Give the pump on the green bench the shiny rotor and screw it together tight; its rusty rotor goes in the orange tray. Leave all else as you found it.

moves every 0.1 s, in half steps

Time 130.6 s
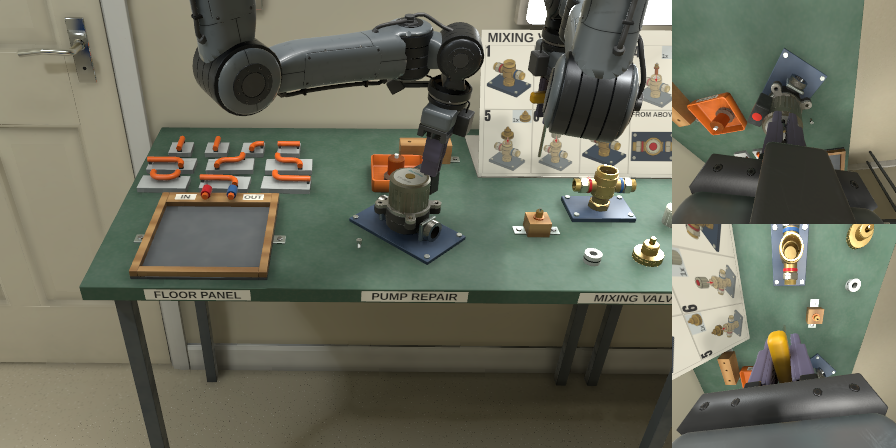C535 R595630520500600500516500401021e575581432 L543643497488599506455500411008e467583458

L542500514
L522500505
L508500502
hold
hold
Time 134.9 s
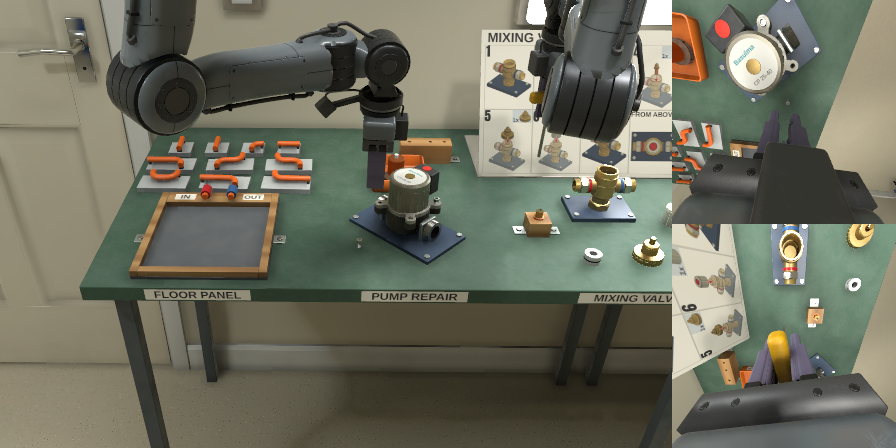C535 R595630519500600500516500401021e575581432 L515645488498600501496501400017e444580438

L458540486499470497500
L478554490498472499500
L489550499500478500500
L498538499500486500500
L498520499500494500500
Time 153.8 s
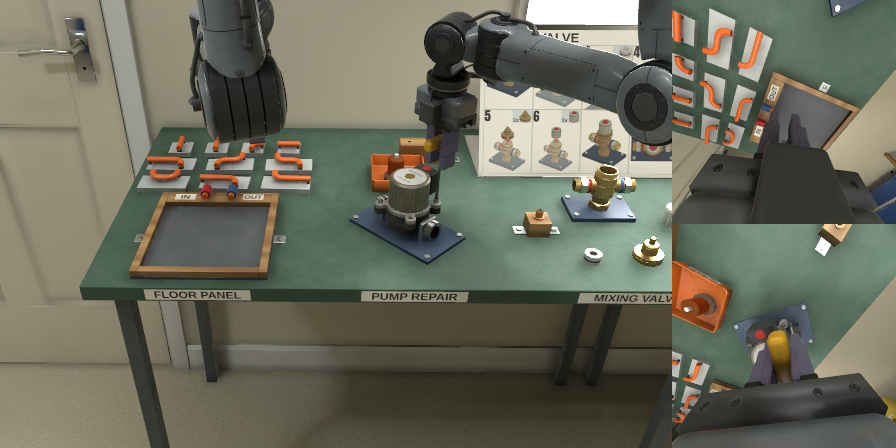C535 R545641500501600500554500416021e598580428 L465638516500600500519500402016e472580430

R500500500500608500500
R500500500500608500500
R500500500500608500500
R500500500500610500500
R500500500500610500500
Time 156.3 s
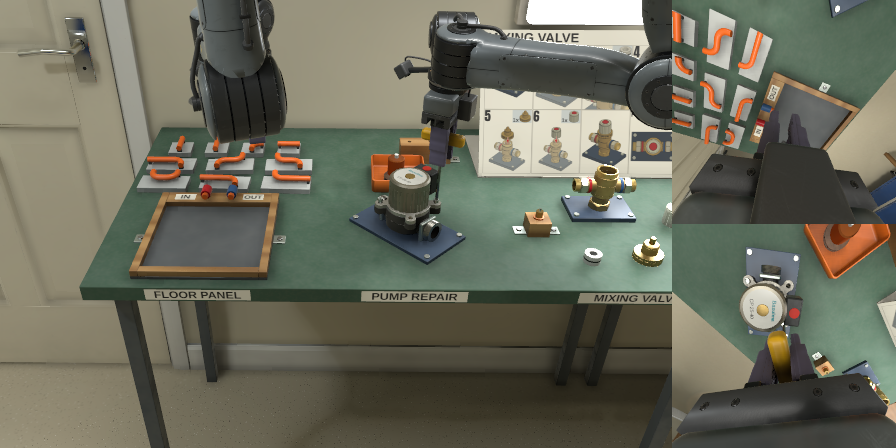C535 R545640500499600500542500591021e605581443 L465638516500600500519500402016e472580430

R500500500500410500500
R502500501502394501500
R501500498499388502500
R498500499500386500500
R500500500502384501500
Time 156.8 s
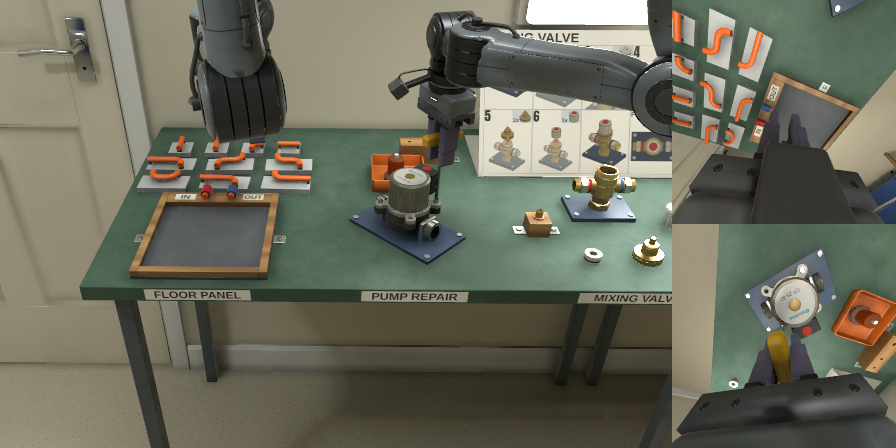C535 R545640500499600500444500583021e604580436 L465638516500600500519500402016e472580430

R502500501500384500500
R500498500500386500500
R499498502500386500500
R500500500500384500500
R500500500500384500500
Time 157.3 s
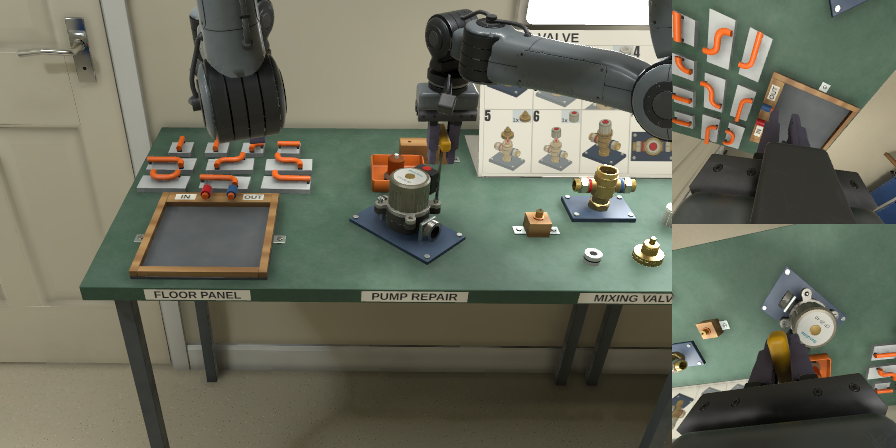C535 R545640500500600499401500488021e603579431 L465638516500600500519500402016e472580430

R500500500500384500500
R500500500500386500500
R500500500500386500500
R500500500500384500500
R500500500500384500500
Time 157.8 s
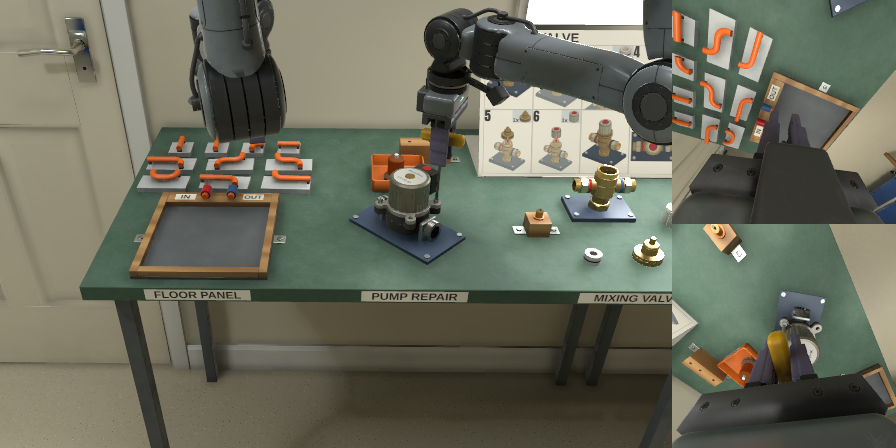C535 R546640500500600500466500406021e600579428 L465638516500600500519500402016e472580430

R500500500500386500500
R500500500500384500500
R500500500500384500500
R500500500500386500500e486504501
R500500500500386500500
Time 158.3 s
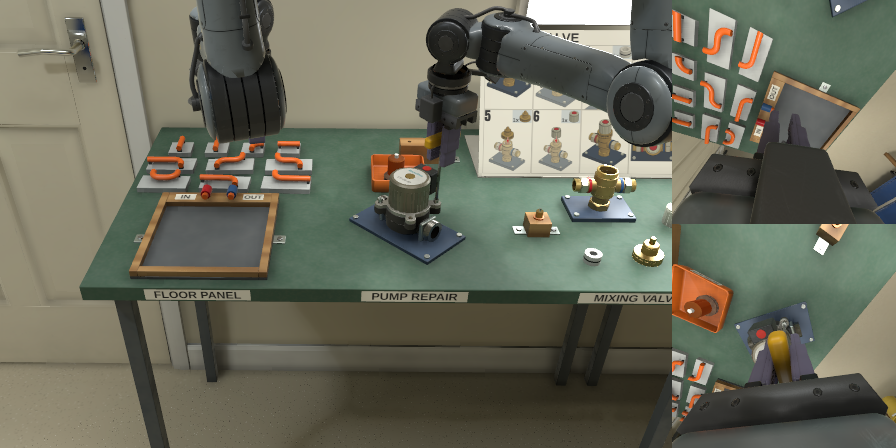C535 R546640500500600501569500427021e595580428 L465638516500600500519500402016e472580430

R500498500500384500500
R498498499500384500500
R500500500501384498500
R500500500501384498500
R499500502500386500500
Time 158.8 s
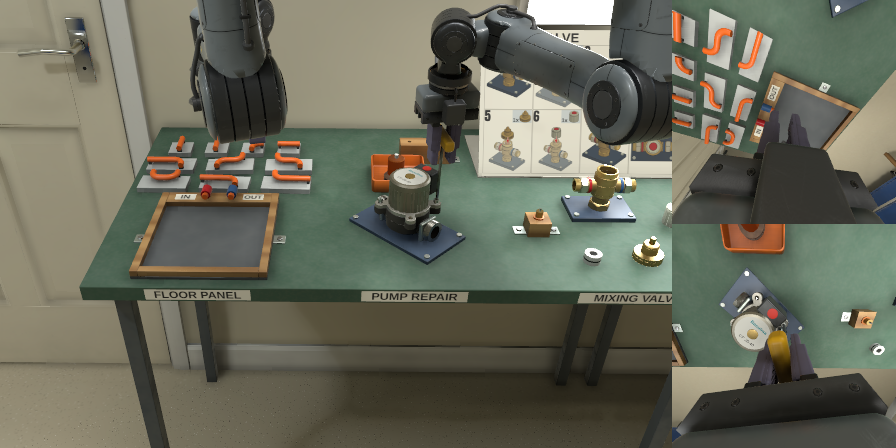C535 R545640500500600501596500529021e588581429 L465638516500600500519500402016e472580430

R499500502498388499500e477500501
R500500500498404499500
R501500498500426500500e492500498
R500500500500458500500
hold
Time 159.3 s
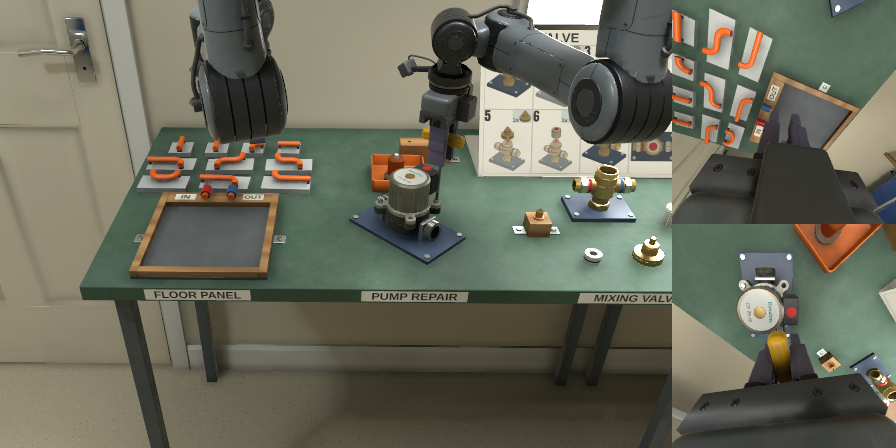C535 R545640500499600500557500582021e584581429 L465638516500600500519500402016e472580430

hold
R500502500500500500500
R500504500
R500506500
R500508500
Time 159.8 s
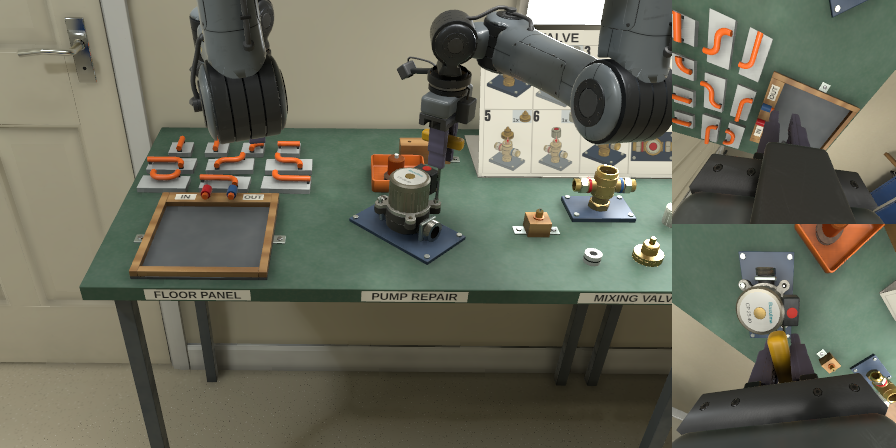C535 R545641500499600500557500582021e585581430 L465638516500600500519500402016e472580430

R500506500
hold
hold
R500500500500530500500
R500500500500562500500
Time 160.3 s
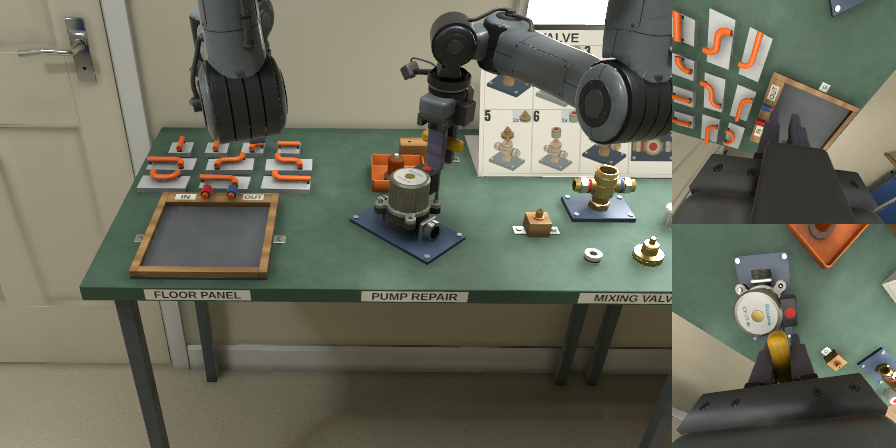C535 R545642500499600500569500572021e586581431 L465638516500600500519500402016e472580430

R500500500502586501500
R500500500500600500500
R500500500500608500500
R500500500500608500500
R500500500500608500500
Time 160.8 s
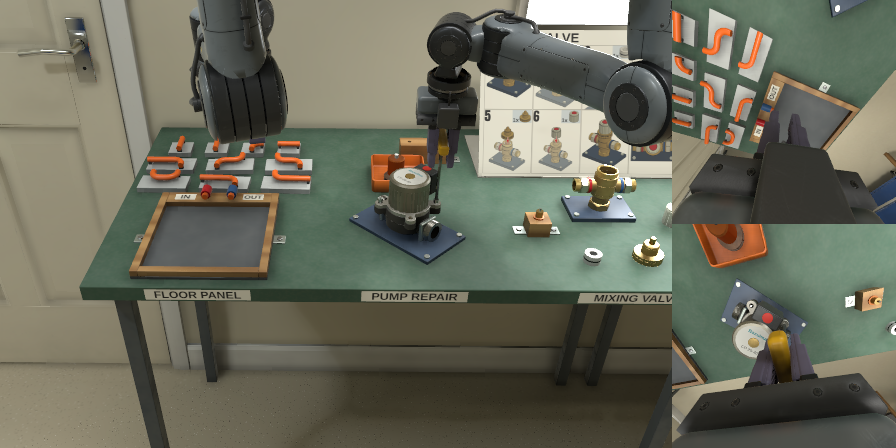C535 R545642500500600501599500484021e594581429 L465638516500600500519500402016e473580430

R500500500500610500500
R500500500500610500500
R500500500500608500500
R500500500500608500500
R500500500500608500500
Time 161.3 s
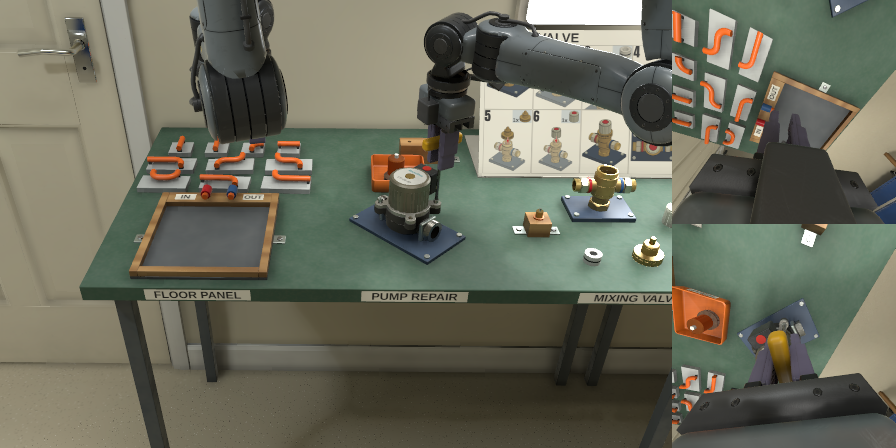C535 R545642500501600500535500406021e599580428 L465638516500600500519500402016e473580430

R500500500500610500500
R500500500500608500500
R500500500500608500500
R500500500500608500500
R500500500500610500500
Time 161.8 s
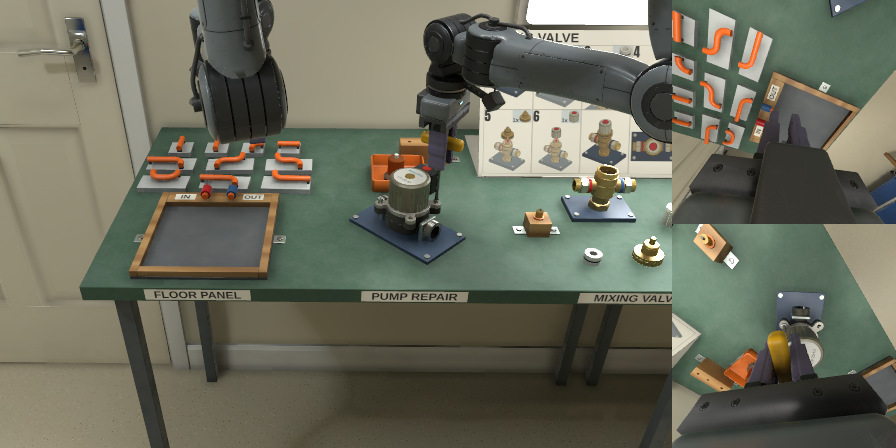C535 R545642500501600500437500422021e603580430 L465638516500600500519500402016e472580430

R500500500500610500500
R500500500500608500500
R500500500500608500500
R500500500500610500500e502502522
R500500500500608500500
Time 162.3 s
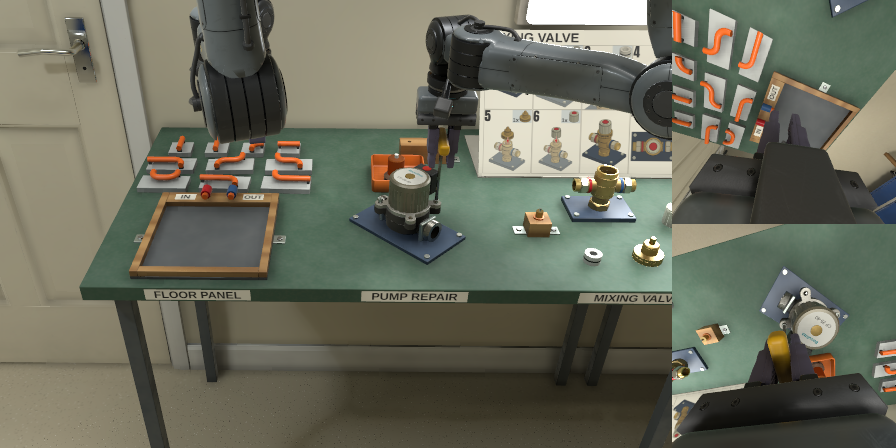C535 R545642500500600499401500515021e603580434 L465638516500600500519500402016e472580430

R500500500500608500500
R500500500500608500500
R500500500500610500500
R500500500500608500500
R500500500500608500500
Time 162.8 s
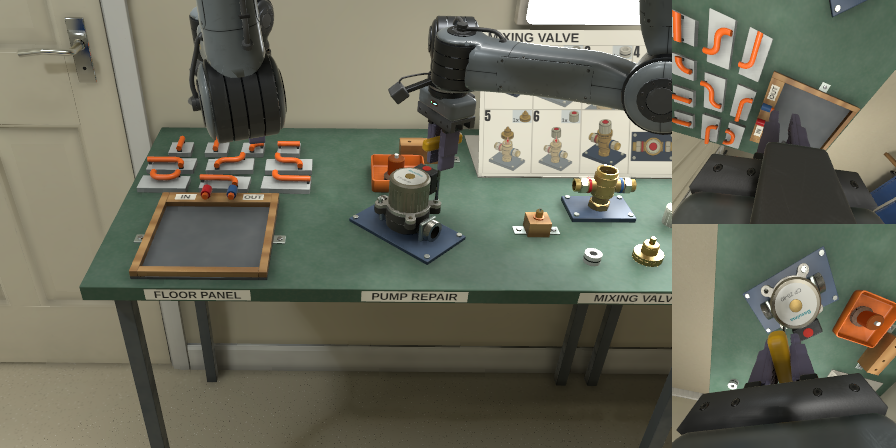C535 R545642499499600500463500593021e603581440 L465638516500600500519500402016e472580430

R500500500500608500500
R499500502500610500500e497502510
R500500500500608500500e498502499
R500500500500608500500e501500498
R500500500500608500500e502500501
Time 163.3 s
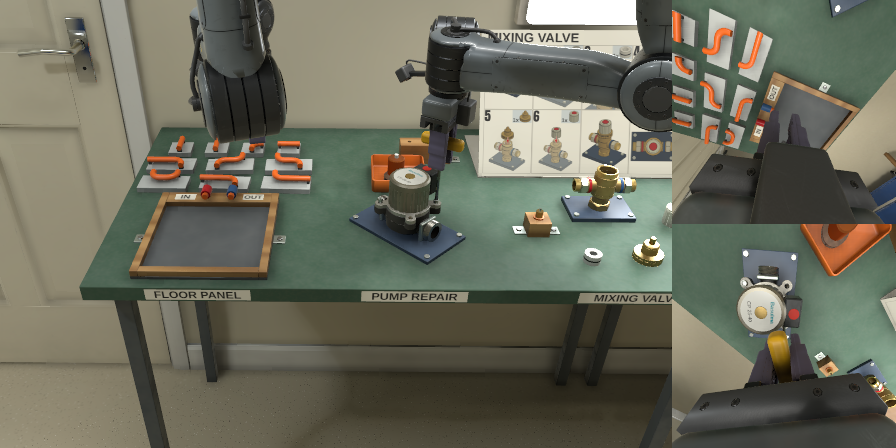C535 R545642500499600500561500579021e602581442 L465638516500600500519500402016e472580430

R500500500500610500500e503500504
R500500500500606500500e501502507
R500500500500592500500
R500500500500570500500e501502514
R500494500500532500500
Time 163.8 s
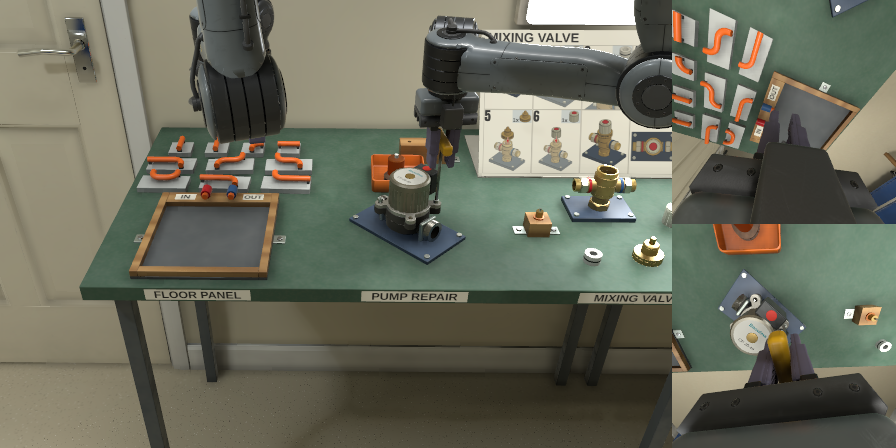C535 R545642500500600501600500510021e603582445 L465638516500600500519500402016e472580430

R500488500500494500500
R500490500500460500500
R500498500500436500500
R498500499500414500500
R500500500500398500500e496496457
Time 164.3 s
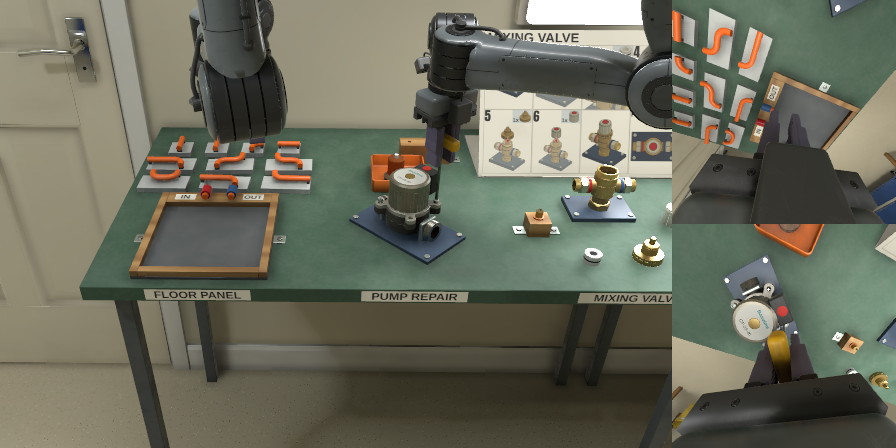C535 R545640500500600501579500561021e605581444 L465638516500600500519500402016e472580430

R502500501500390500500
R501500498499388502500
R498498499501390503500
R500498500502390501500
R500500500500388500500
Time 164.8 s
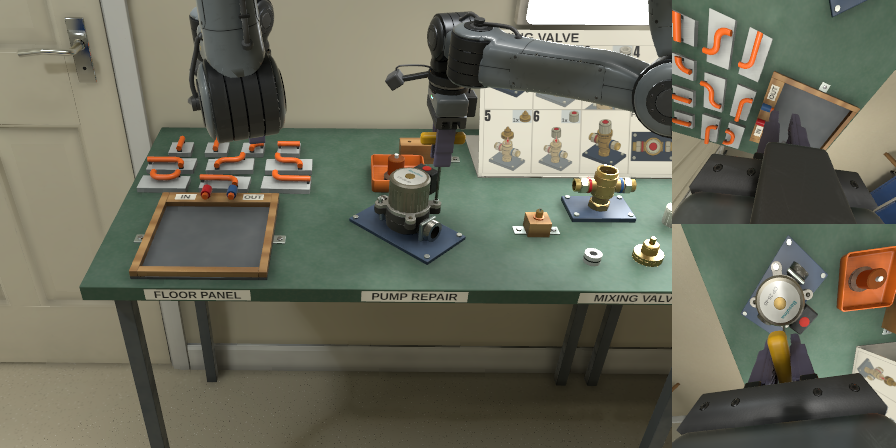C535 R545640500499600500486500599021e604580434 L465638516500600500519500402016e472580430

R502500501500390500500
R500500500500390500500
R500500500500390500500
R500500500500390500500
R500500500500388500500
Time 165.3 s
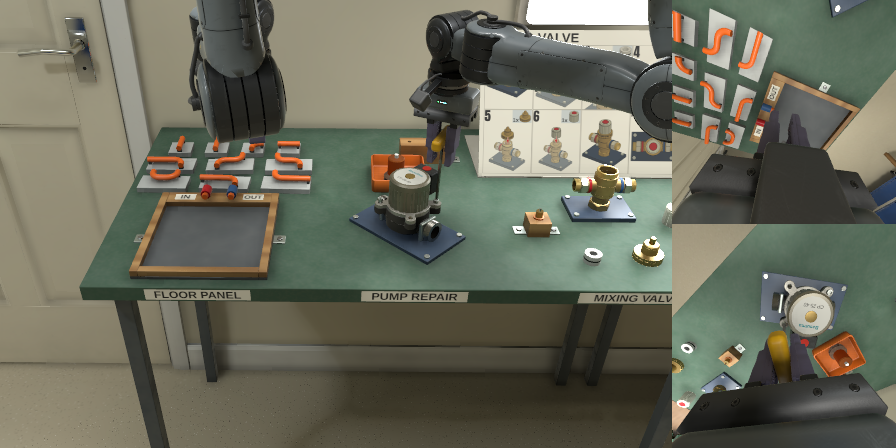C535 R545640500500600499407500536021e602579430 L465638516500600500519500402016e472580430

R500500500500388500500
R500500500500390500500
R500500500500390500500
R500500500500388500500
R500500500500388500500
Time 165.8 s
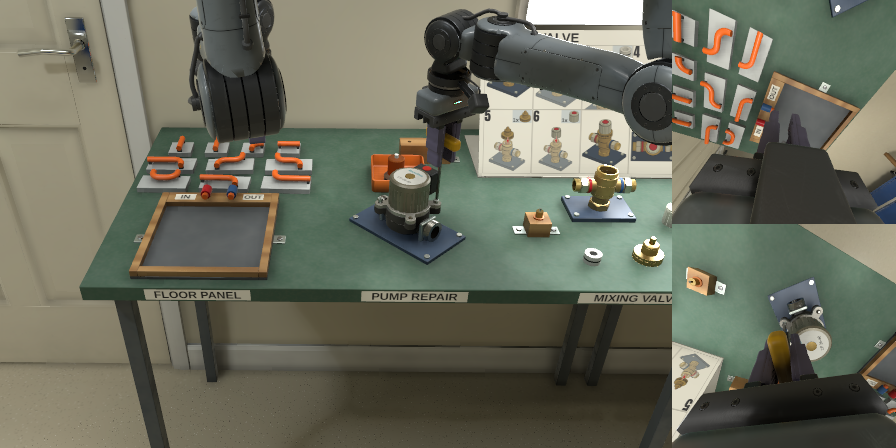C535 R546640500500600500423500436021e599579428 L465638516500600500519500402016e472580430

R500500500500388500500
R500500500500390500500
R500498500500390500500
R497498501500390500500
R499500502500388500500
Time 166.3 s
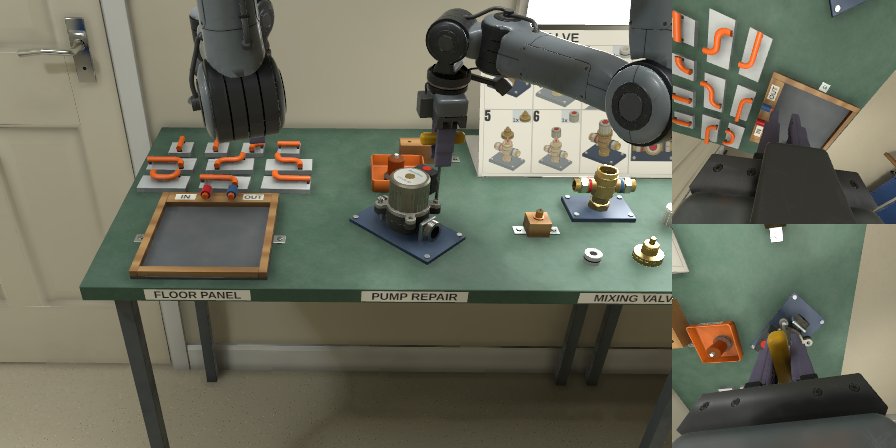C535 R545640500500600500519500402021e594580428 L465638516500600500519500402016e472580430

R500500500500388500500
R500500500500390500500
R500500500501388498500
R500500500501388498500
R500500500500390500500
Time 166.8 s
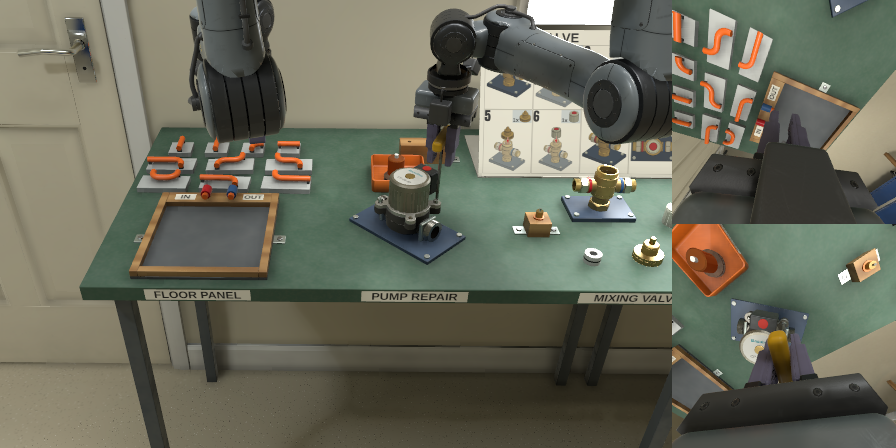C535 R545640500500600501595500469021e589581430 L465638516500600500519500402016e472580430

R500500500498390499500e480502498
R500500500498390499500e495502497
R500500500500388500500e497500496
R500498500502388501500e498500499
R500498500500392500500e494500499
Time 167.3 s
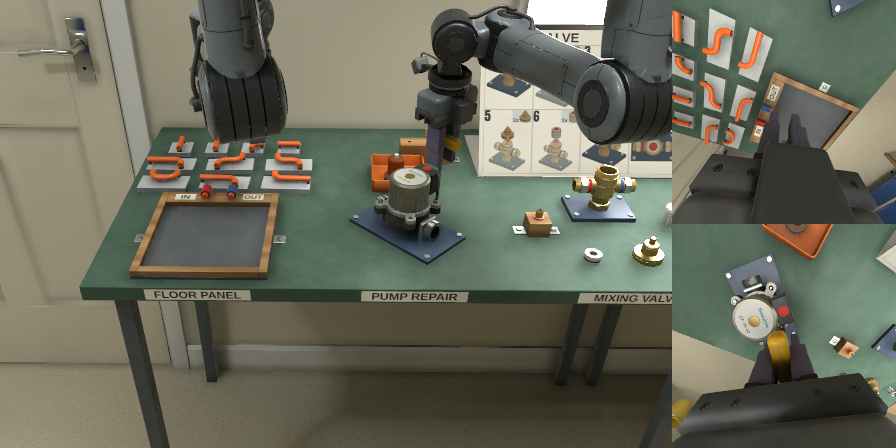C535 R545640500499600501574500567021e586581430 L465638516500600500519500402016e472580430

R500500500500406500500
R500500500500428500500e493500501
R499500502500460500500
hold
R500500500500498500500
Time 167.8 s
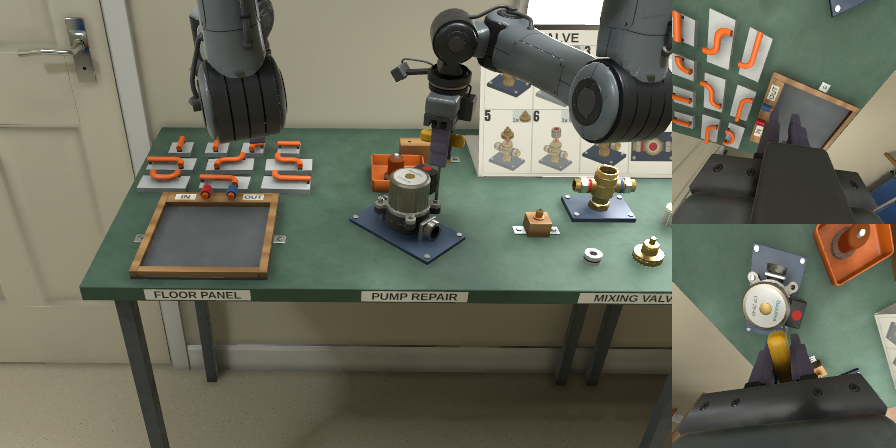C535 R545640500499600500538500593021e584581430 L465638516500600500519500402016e472580430

hold
hold
R500502500
R500504500
R500506500
R501508498
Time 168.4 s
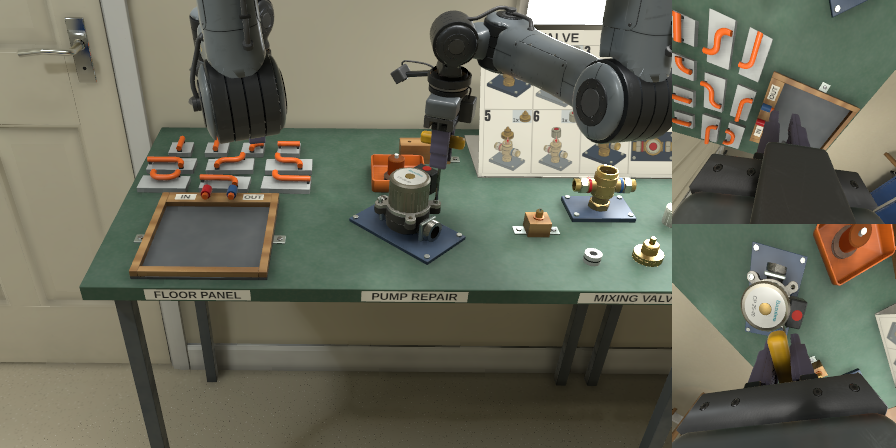C535 R545641500499600500538500592021e586581431 L465638516500600500519500402016e472580430

R501506498
hold
hold
R500500500500530500500
R500500500500564500500
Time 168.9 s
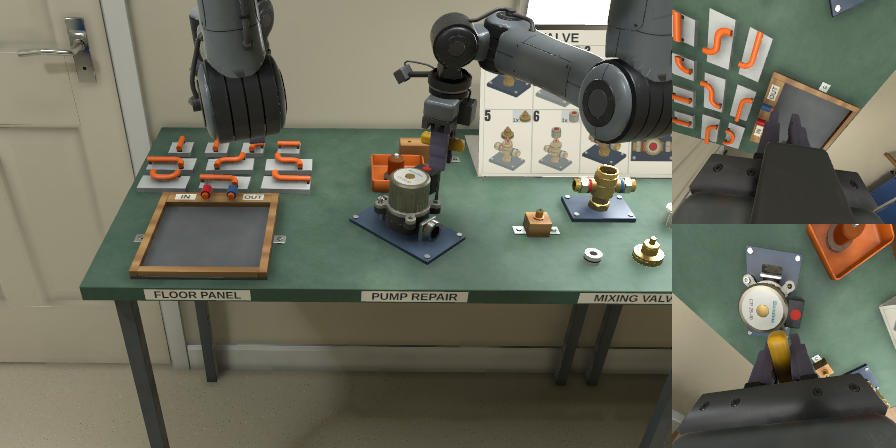C535 R545642499499600501553500585021e588581431 L465638516500600500519500402016e472580430

R500500500500590500500
R500500500500606500500
R500500500500612500500
R500500500499614502500
R500500500500614500500
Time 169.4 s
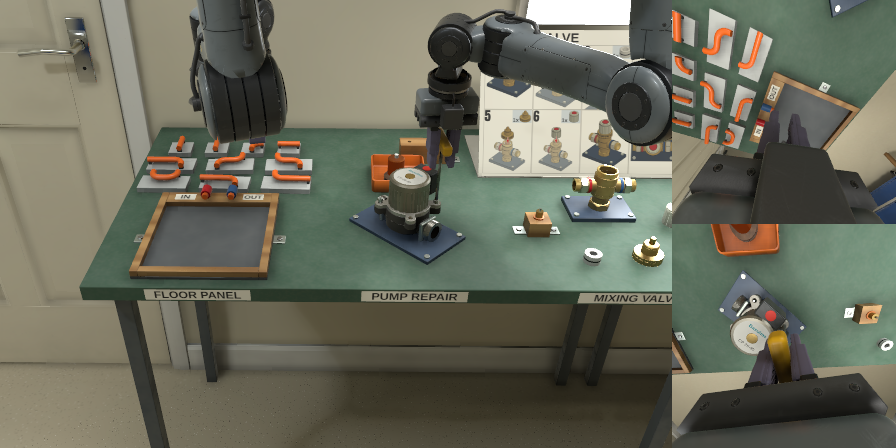C535 R545642500500600501600500499021e595580429 L465638516500600500519500402016e472580430

R500500500500614500500
R500500500500614500500
R500500500500614500500
R499500502499614502500
R500500500500614500500
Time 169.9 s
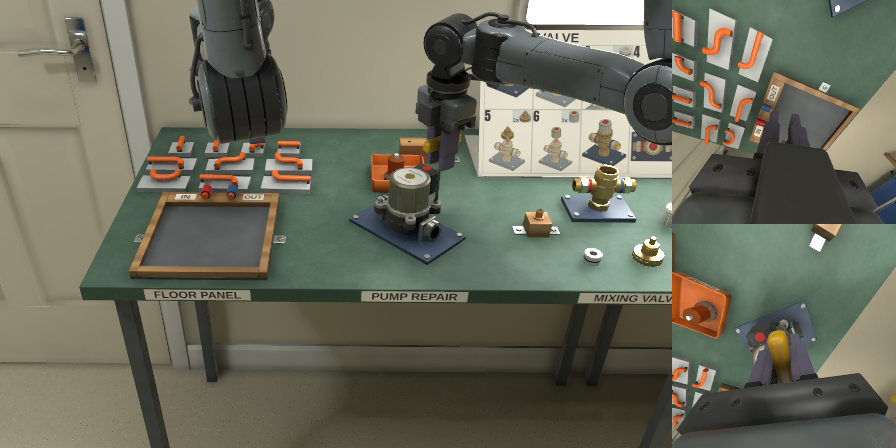C535 R545642500501600501546500411021e600580429 L465638516500600500519500402016e472580430

R500500500500614500500
R500500500500614500500
R500500500500614500500
R500500500500614500500
R500500500500614500500
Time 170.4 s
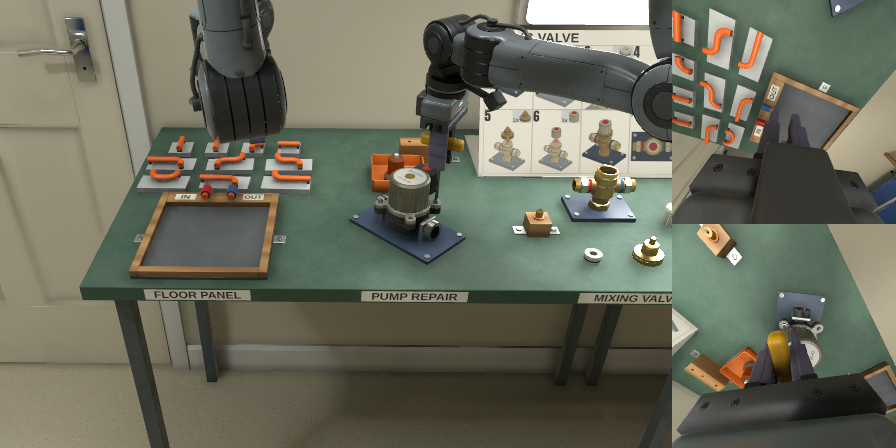C535 R545642500501600500442500418021e603580431 L465638516500600500519500402016e472580430

R500500500500612500500e503504515
R500500500499614502500
R500500500500614500500
R500500500500614500500
R500500500500614500500
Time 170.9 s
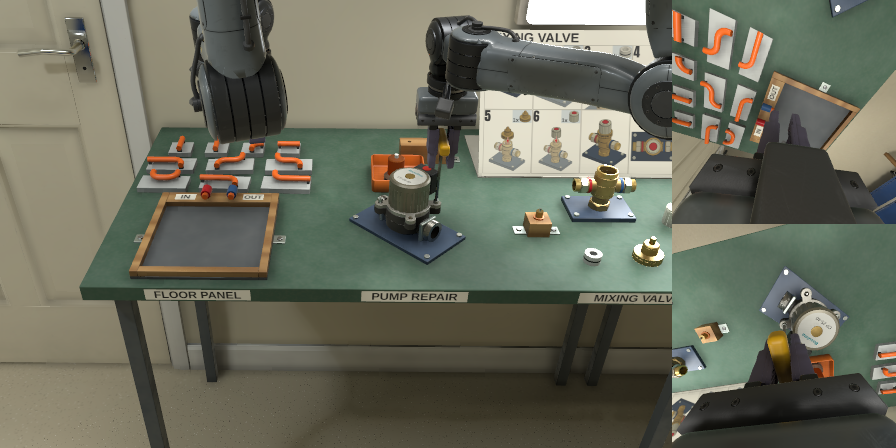C535 R545642500500600499401500514021e603580434 L465638516500600500519500402016e473580430

R500500500500614500500e497504526
R500500500500614500500
R500500500500614500500
R500500500500612500500
R500500500500614500500e495502518
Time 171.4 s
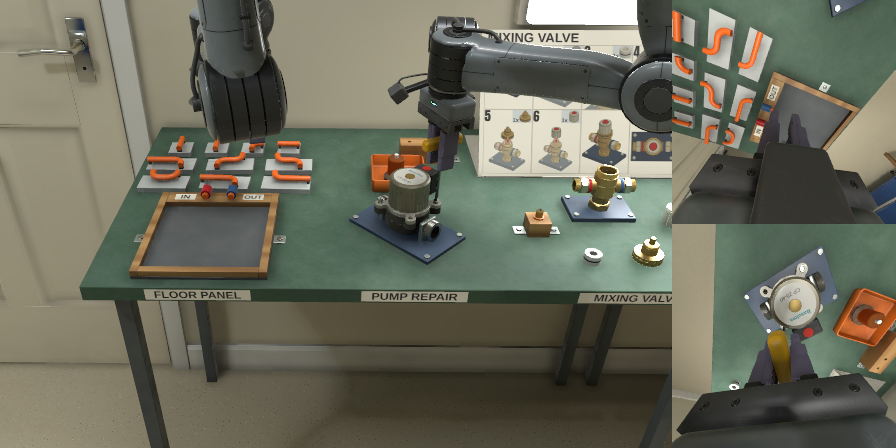C535 R545642499499600500465500594021e603581442 L465638516500600500519500402016e472580430

R500500500500610500500e495502504
R500500500500586500500
R500500500500560500500e499500497
R500500500500542500500
R500500500500530500500
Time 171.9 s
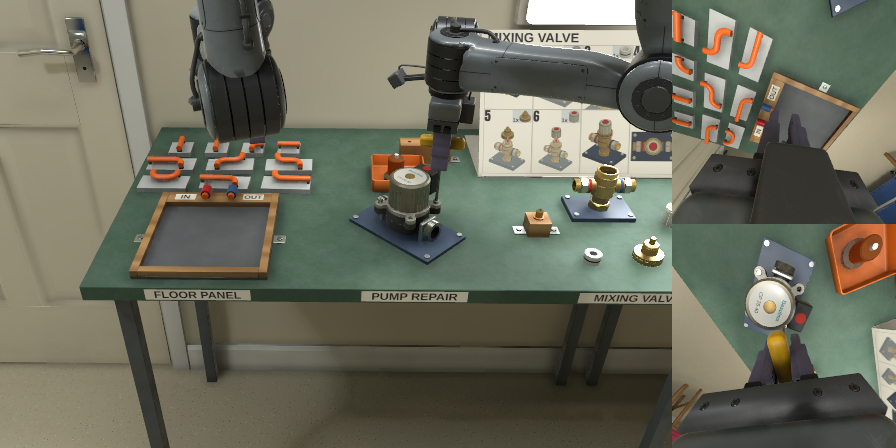C535 R545642500499600501527500596021e602581442 L465638516500600500519500402016e472580430

Re502500496
R502500501500508500500
hold
hold
R501500498500514500500
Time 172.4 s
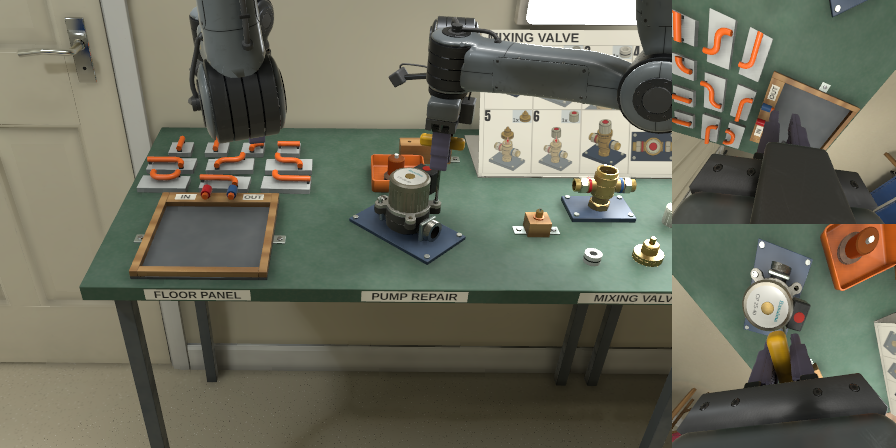C535 R545642500499600500532500595021e602581441 L465638516500600500519500402016e472580430

R501500498500524500500
R500500500500532500500
R500500500500536500500
R500500500500532500500e499500497
R500500500500526500500
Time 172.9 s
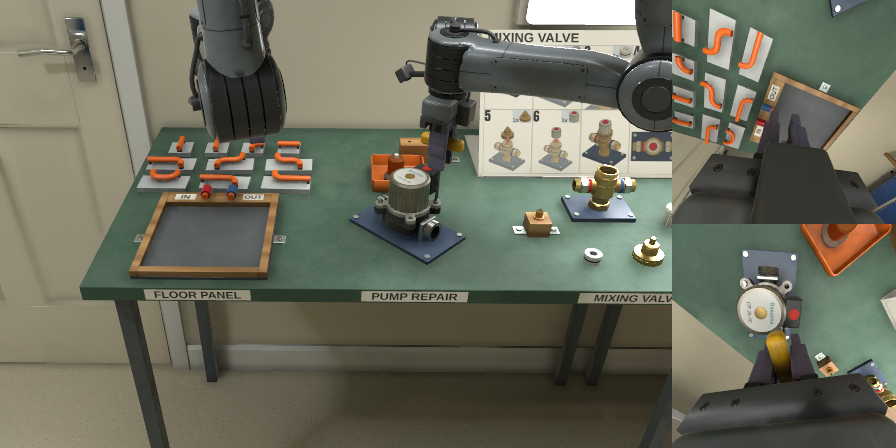C535 R545642500499600501554500584021e602581442 L465638516500600500519500402016e472580430

R501500498500518500500
hold
hold
R500500500500512500500
R500500500500520500500e501502498
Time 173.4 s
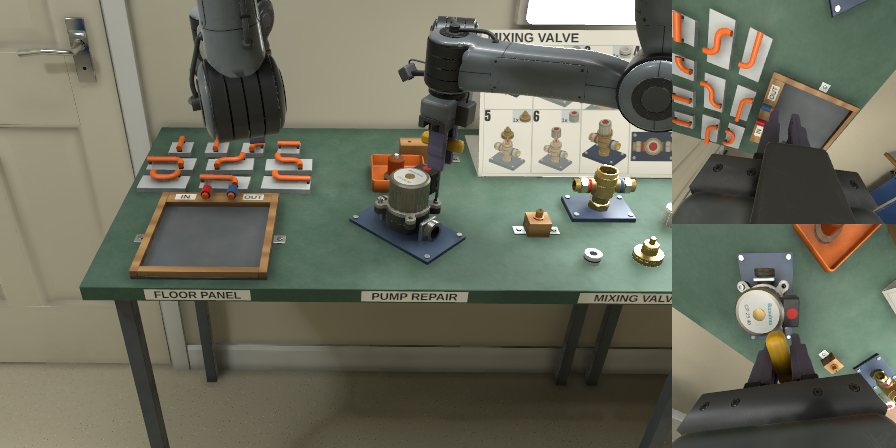C535 R545642500499600501561500580021e602581442 L465638516500600500519500402016e472580430

R500500500500524500500
R501500498500522500500
R500502500500516500504
hold
hold
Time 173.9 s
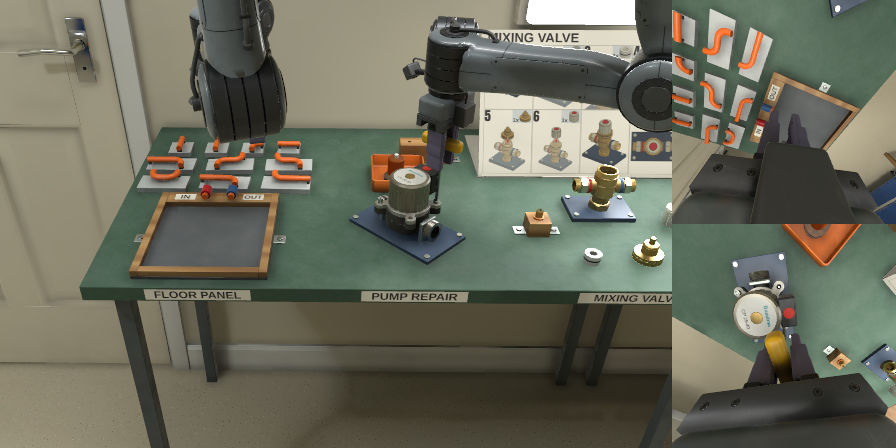C535 R545642500499600501568500573022e602582442 L465638516500600500519500402016e472580430

hold
hold
hold
R501500498500490500500
R501500498500476500500
R500500500500476500500
